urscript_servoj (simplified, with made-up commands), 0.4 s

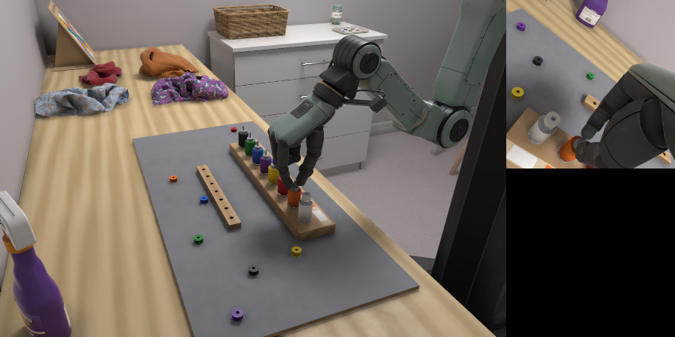R joints -10 7 123 -4 -92 5, 572 92 93, 2 0 -100, 100 6 2, 0, tips 19 42 149, 22 68 150, 8 53 76, -14 51 68. Torso joints 617. Camera 867 746 512, -26 -83 -48, -95 30 0
servoj([-0.1758, 0.1198, 2.1465, -0.0715, -1.6077, 0.0835])
rq_move(255)
set_thumb([0.019, 0.042, 0.149])
set_index([0.022, 0.068, 0.150])
set_middle([0.008, 0.053, 0.076])
set_ring([-0.014, 0.051, 0.068])
set_torso([0.617])

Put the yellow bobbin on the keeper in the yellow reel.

servoj([-0.1758, 0.1203, 2.1453, -0.0714, -1.6070, 0.0835])
rq_move(245)
set_thumb([0.019, 0.037, 0.150])
set_index([0.021, 0.077, 0.152])
set_middle([0.008, 0.053, 0.078])
set_ring([-0.014, 0.050, 0.071])
